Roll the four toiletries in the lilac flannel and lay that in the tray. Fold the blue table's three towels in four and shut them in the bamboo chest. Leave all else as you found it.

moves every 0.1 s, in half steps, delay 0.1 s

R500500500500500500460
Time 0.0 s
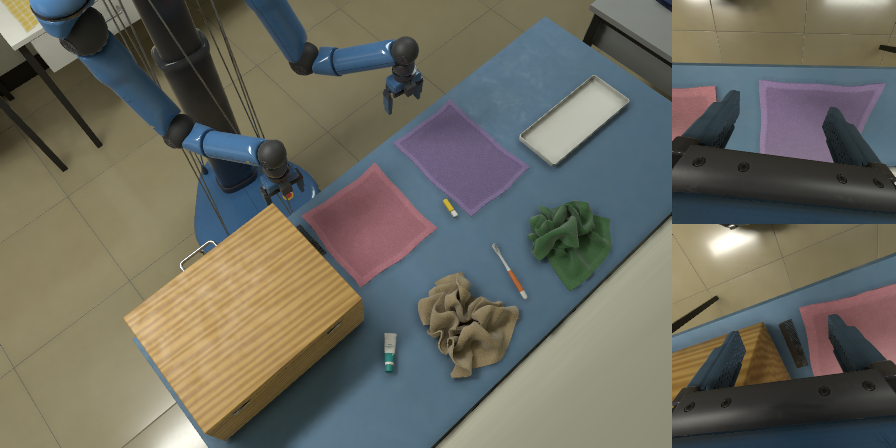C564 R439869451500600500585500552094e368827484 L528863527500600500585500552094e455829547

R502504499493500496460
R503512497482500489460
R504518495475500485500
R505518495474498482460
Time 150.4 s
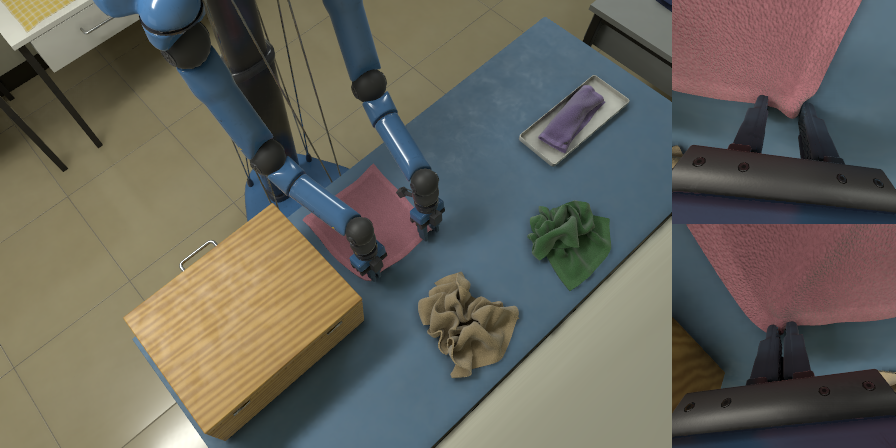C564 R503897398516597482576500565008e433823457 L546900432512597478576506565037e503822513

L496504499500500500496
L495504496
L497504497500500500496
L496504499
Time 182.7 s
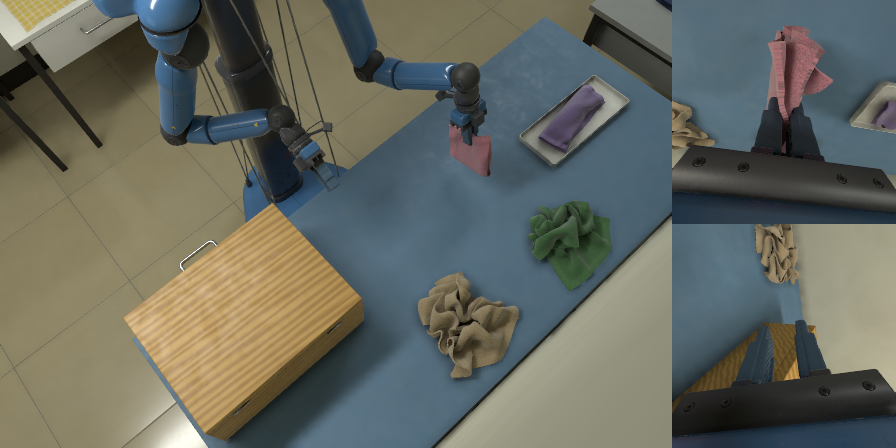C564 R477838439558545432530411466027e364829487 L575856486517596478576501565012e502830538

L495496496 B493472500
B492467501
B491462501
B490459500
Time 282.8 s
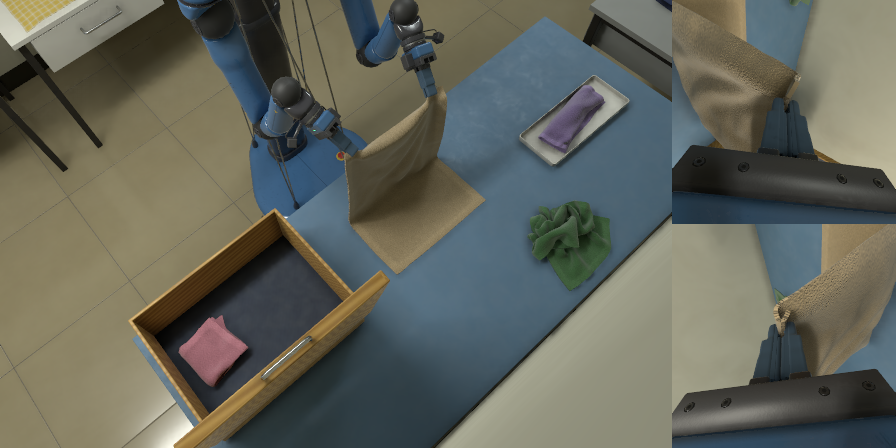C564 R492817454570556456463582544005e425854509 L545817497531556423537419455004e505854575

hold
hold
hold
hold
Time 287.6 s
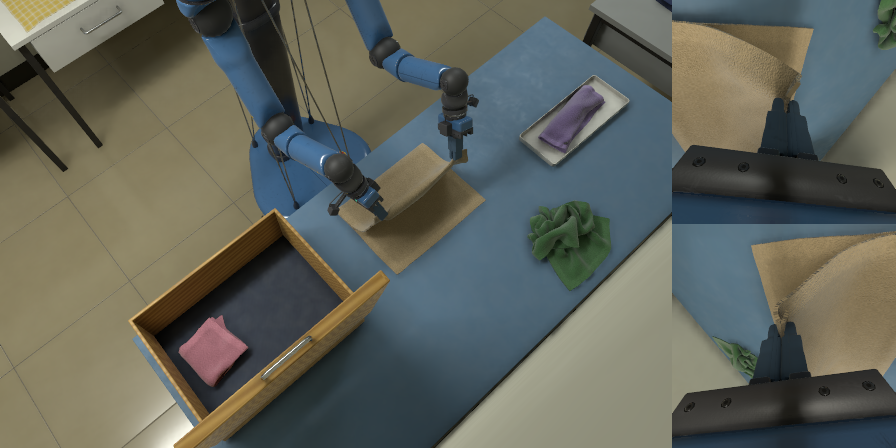C564 R511864429547587484442544569005e435845495 L566864475507587451557456431004e516845563

R529558464505502505500 L532558465505500504500
R529562462503502503500 L530562465505498504500
R529566464503500503500 L528566466
R528572466 L528570466504500501500
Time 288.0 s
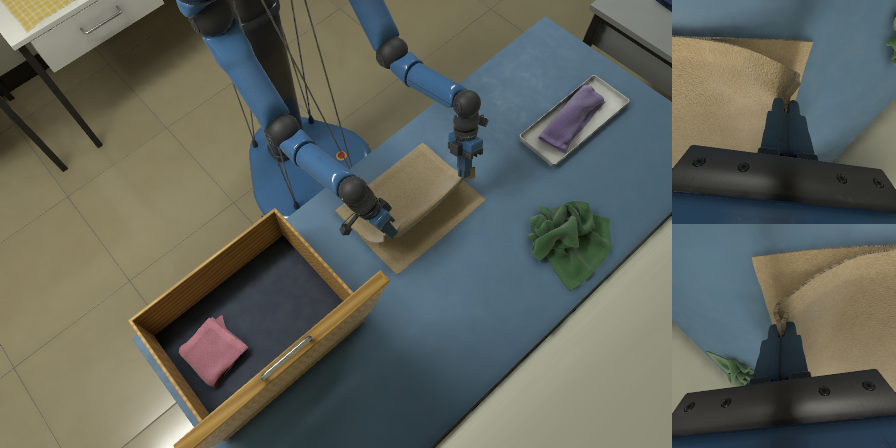C564 R518878421544589488441539571005e440839490 L573878467504589454559461429004e521839557

R526568468501500502500 L527568468504500501500
R516542480 L518542480
L505514495500500500500
R499500502
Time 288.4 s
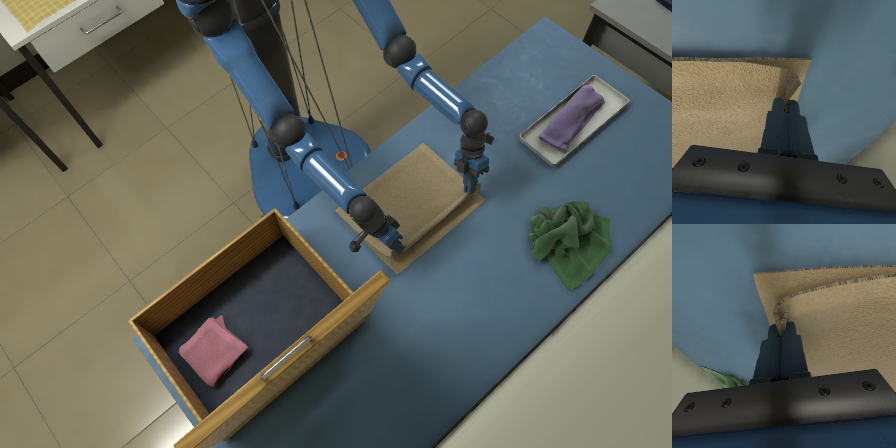C564 R522889415543590489440537571005e445830483 L578890462503590456559463428004e526830550

hold
hold
hold
R499502498 L501502498
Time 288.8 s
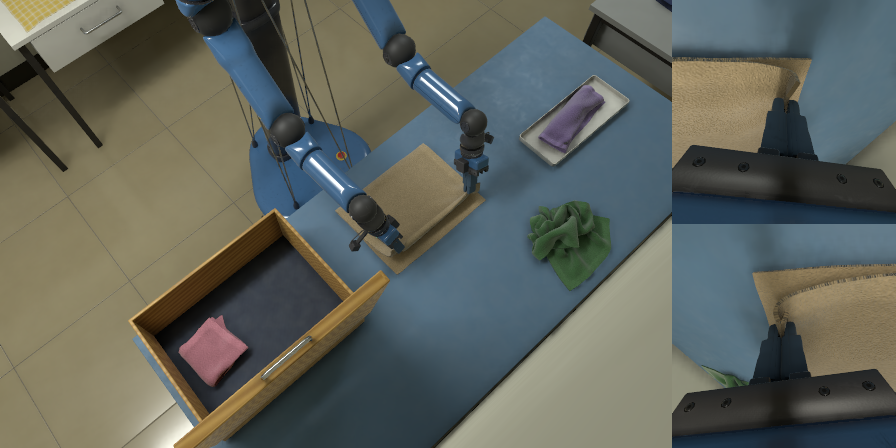C564 R522889416543589489441538571005e445831483 L577889462503590456559463429004e526830551

R499502498
hold
hold
R503508497498500499500 L508508494499500498500
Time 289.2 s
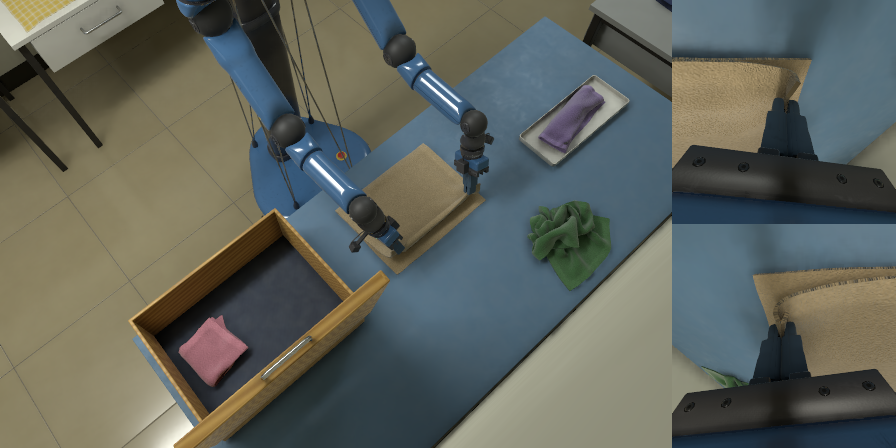C564 R522889416543589489441538571005e445830483 L577889462503590456559463429004e526830550

R505518491497500497500 L514518485495500496500
R508522488495500496500 L518522480495500496500
R508520488495500496525 L517520482495500495526
R504510493497500497500 L511510489
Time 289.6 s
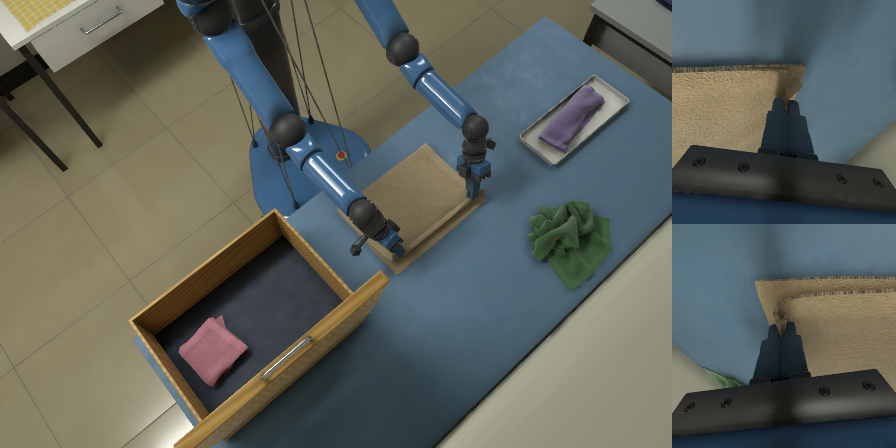C564 R523893414545588486441541570005e446829482 L580893459505588453558459430004e528826548

R501502496498502499527 L505502495498500499528
R503498497498502499500 L503496497498500499500
R505496495497500497500 L502496499499500498500
hold
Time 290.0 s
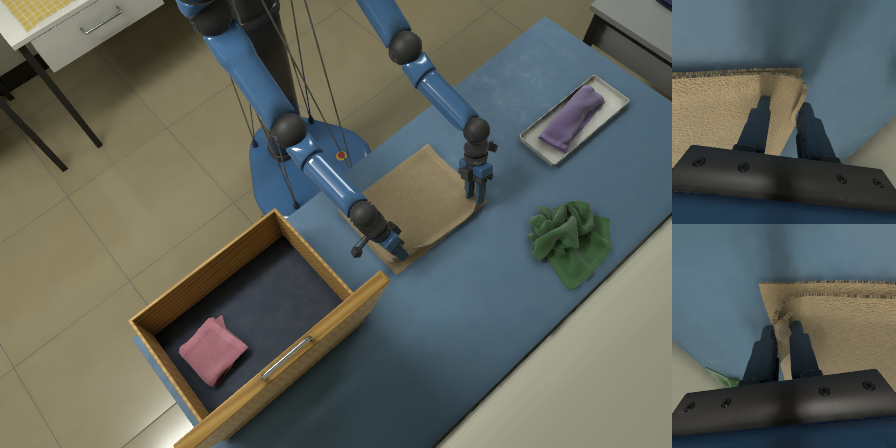C564 R524894412546587484442543569025e446828482 L582894457506587452558457430032e530823546

R501500498 L501500498
hold
hold
hold
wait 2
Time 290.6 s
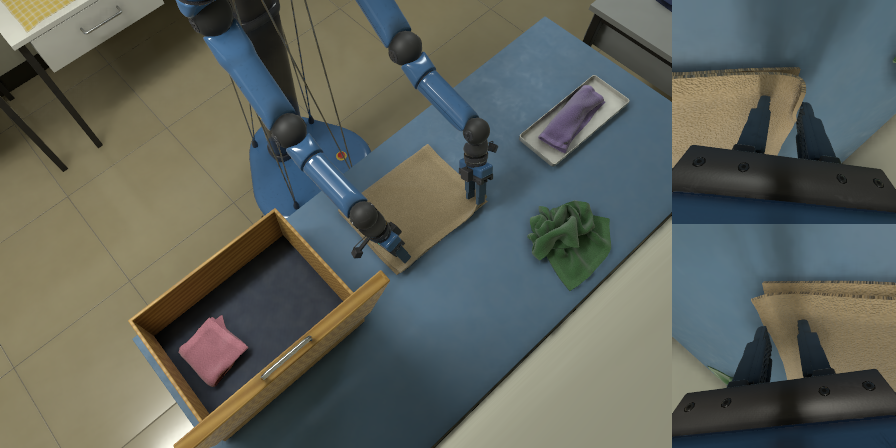C564 R524894412547587484443544569032e446828481 L582894457507587451557457430032e530823546

hold
L499498502
hold
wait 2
R507498490497500497500 L506496493495500496500
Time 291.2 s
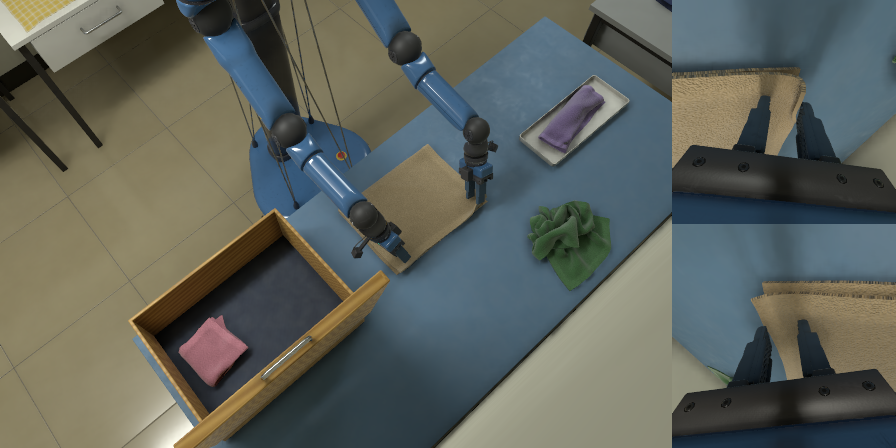C564 R524894412547587484443544569032e446828481 L582894457507587451557457430032e530823546

R517494478493500494500 L512492487491500493500
R520492472491500493500 L516492486491500493500
R518490474491500493500 L516490486491498493500
R511474482 L513474491
